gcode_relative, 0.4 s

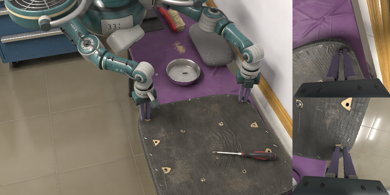R 417 37 83, 4 3 -100, 13 -99 -2, 10. L 423 436 83, 5 3 -100, 32 95 4, 10. Camera 1253 -187 1170, -64 17 -75, 25 97 1

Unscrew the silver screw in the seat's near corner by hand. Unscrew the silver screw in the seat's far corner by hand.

T1 G91 G1 X0.6 Y0.1 Z0.7 A1.0 B1.2 C-22.3 S25.2
T2 G91 G1 X0.2 Y-0.4 Z-0.1 A1.3 B0.9 C-22.4 S24.9
